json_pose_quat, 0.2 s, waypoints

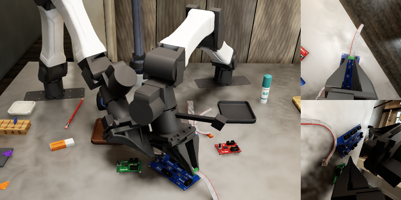R 455 -32 38, 76 24 -60, 50 37 78, 0. L 534 50 50, 28 21 -94, 57 -82 -1, 16. Camera 1047 -132 550, -85 14 -52, 16 99 0
{"right": {"position": [0.455, -0.032, 0.038], "rotation": [0.297, 0.454, 0.772, 0.331], "gripper": 0.000}, "left": {"position": [0.534, 0.050, 0.050], "rotation": [0.057, -0.939, -0.295, -0.169], "gripper": 0.016}}

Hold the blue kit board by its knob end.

{"left": {"position": [0.535, 0.041, 0.040], "rotation": [0.060, -0.943, -0.282, -0.166], "gripper": 0.006}}
